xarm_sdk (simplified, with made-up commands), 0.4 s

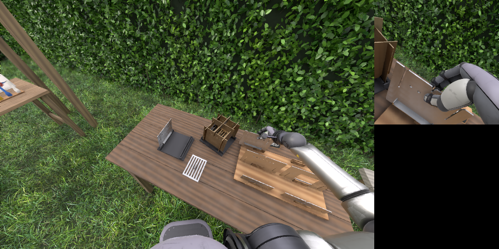R 493 -436 947, 26 25 -93, 86 -51 11, 5, tips 13 29 104, 20 48 105, 5 46 105, -9 34 55. Base. Camera 128 -9 1498, 66 -6 -75, -9 -100 0
arm.set_servo_cartesian([492.6, -436.3, 947.4, 173.5, -20.3, 61.7])
arm.set_gripper_position(57)
arm.move_thumb(12.7, 29.2, 104.4)
arm.move_index(19.9, 48.0, 105.3)
arm.move_middle(5.3, 46.4, 105.5)
arm.move_ring(-8.7, 33.6, 54.8)
base.move(0.0, 0.0, 0.0)

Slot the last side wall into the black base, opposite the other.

arm.set_servo_cartesian([492.9, -436.3, 945.7, 173.5, -21.1, 61.5])
arm.set_gripper_position(0)
arm.move_thumb(13.1, 34.4, 103.2)
arm.move_index(19.9, 43.0, 105.4)
arm.move_middle(5.3, 42.0, 104.1)
arm.move_ring(-8.8, 33.7, 54.9)
base.move(-0.2, 0.0, 0.0)
